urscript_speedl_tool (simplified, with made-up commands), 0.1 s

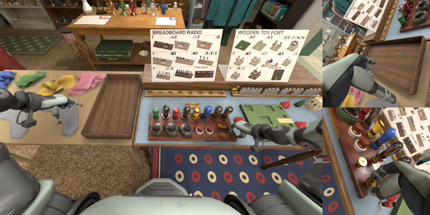R 377 583 264, 0 100 0, -43 0 90, 17, tips 12 24 104, 20 55 105, 5 53 105, -8 36 47. L -375 422 283, 0 100 0, -52 0 -86, 61, tips 12 11 103, 13 -89 104, 5 -36 62, -9 -34 55. Base. Camera 1397, 0 80 59, 100 0 0

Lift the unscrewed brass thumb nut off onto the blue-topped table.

right: speedl(in_tool([0.000, 0.000, 0.000, -0.03, 0.02, -1.86]), a=5)
right: rq_move(248)
right: set_thumb([0.000, 0.011, 0.000])
right: set_index([-0.005, -0.015, -0.005])
right: set_middle([-0.004, -0.011, 0.000])
right: set_ring([0.000, 0.000, 0.000])
left: speedl(in_tool([0.000, 0.000, 0.000, 0.00, 0.00, 0.00]), a=5)
left: rq_move(61)
left: set_thumb([0.000, 0.000, 0.000])
left: set_index([0.000, 0.000, 0.000])
left: set_middle([0.000, 0.000, 0.000])
left: set_ring([0.000, 0.000, 0.000])
set_base([0.000, 0.000, 0.00])
